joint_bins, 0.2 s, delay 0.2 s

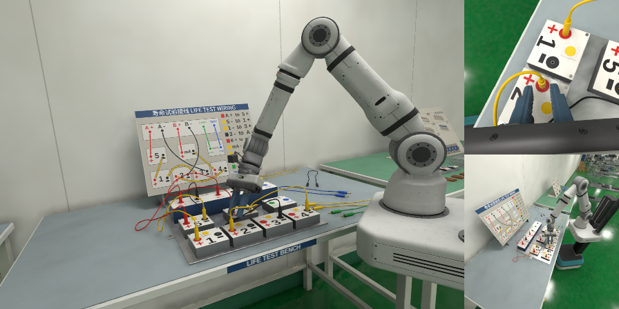R joints -14 32 120 67 37 -132, 501 242 90, 3 58 -81, 100 -5 0, 23. Torso joints 512. Base. Camera 33 874 421, 58 -79 -19, -81 -58 -7

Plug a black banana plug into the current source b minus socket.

135 107 135 100 121 174 52 128 128 128 128
